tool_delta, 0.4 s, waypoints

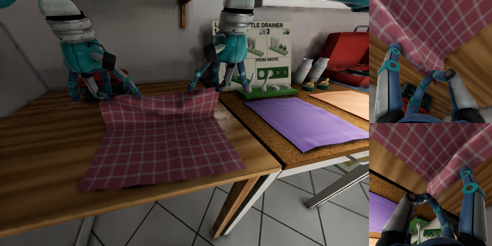R 91 127 331, -4 98 18, -16 -18 97, 0, tips 0 -7 121, 75 0 122, 0 4 119, -83 0 119. L -199 137 296, -3 98 18, 15 18 -97, 0, tips 0 7 121, 77 0 122, 0 -6 120, -76 0 122. Base. Head -11 37. Camera 996, 0 61 80, 100 0 0

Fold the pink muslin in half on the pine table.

R501486486498500500500t500508495i500500500m500489493r498500498 L500512490503501500500t500491495i500500500m500512493r500500500 B501500500
